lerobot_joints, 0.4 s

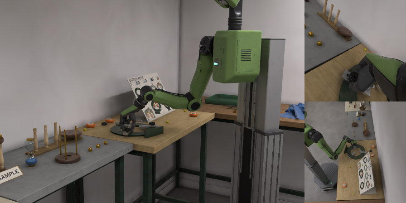R joints 1 23 109 -80 41, 478 -324 36, 0 0 -100, 82 -57 0, 16, tips 15 24 125, 15 70 126, 6 41 70, -10 43 56. Torso joints 816. Base. Camera 1032 1471 537, -35 -92 -18, -93 36 1
{"j1.pos": 1.3, "j2.pos": 22.9, "j3.pos": 108.7, "j4.pos": -80.2, "j5.pos": 40.6, "grip.pos": 17, "thumb_x.pos": 15.0, "thumb_y.pos": 24.4, "thumb_z.pos": 124.8, "index_x.pos": 15.3, "index_y.pos": 70.0, "index_z.pos": 125.9, "middle_x.pos": 6.3, "middle_y.pos": 41.3, "middle_z.pos": 70.0, "ring_x.pos": -10.1, "ring_y.pos": 42.5, "ring_z.pos": 56.3, "t1.pos": 815.8, "forward.pos": 0.0, "left.pos": 0.0, "turn_left.pos": 0.0}

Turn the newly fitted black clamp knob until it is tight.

{"j1.pos": 1.7, "j2.pos": 22.9, "j3.pos": 107.8, "j4.pos": -79.9, "j5.pos": 40.5, "grip.pos": 100, "thumb_x.pos": 14.9, "thumb_y.pos": -12.0, "thumb_z.pos": 123.5, "index_x.pos": 22.6, "index_y.pos": 104.3, "index_z.pos": 124.5, "middle_x.pos": 6.4, "middle_y.pos": 105.5, "middle_z.pos": 125.5, "ring_x.pos": -10.0, "ring_y.pos": 39.6, "ring_z.pos": 65.5, "t1.pos": 815.6, "forward.pos": 0.0, "left.pos": 0.0, "turn_left.pos": 0.0}
